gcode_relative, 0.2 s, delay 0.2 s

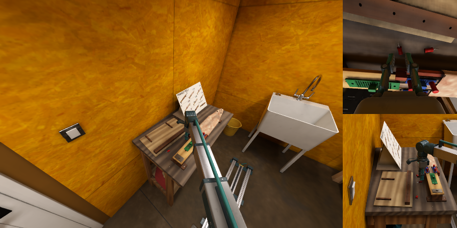R 587 538 48, 0 0 -100, 99 15 0, 27. Base. Camera 20 226 788, 60 51 -62, 65 -76 0

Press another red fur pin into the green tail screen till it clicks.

G91 G1 X0.0 Y0.0 Z-7.4
